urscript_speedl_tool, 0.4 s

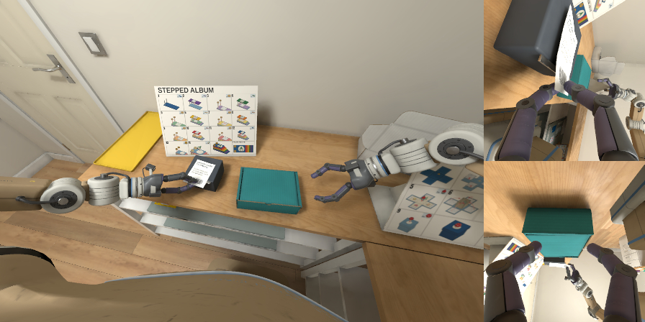R 246 458 275, -66 74 10, -14 0 -99, 66, tips 0 -41 146, 0 41 147. L -173 482 302, 83 43 37, 39 -90 18, 0, tips 0 7 147, 0 -8 147. Base. Head 12 50. Camera 572, 0 77 64, 100 0 0

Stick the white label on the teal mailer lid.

speedl(in_tool([0.000, 0.000, 0.000, 0.00, 0.00, 0.00]), a=5) # right
rq_move(122) # right
set_thumb([0.000, 0.000, 0.000]) # right
set_index([0.000, 0.000, 0.000]) # right
speedl(in_tool([-0.041, 0.073, -0.128, 0.00, 0.00, 0.00]), a=5) # left
rq_move(255) # left
set_thumb([0.000, -0.016, -0.010]) # left
set_index([0.000, 0.021, -0.011]) # left
set_base([0.000, 0.000, 0.000])
set_head([0.00, 0.00])
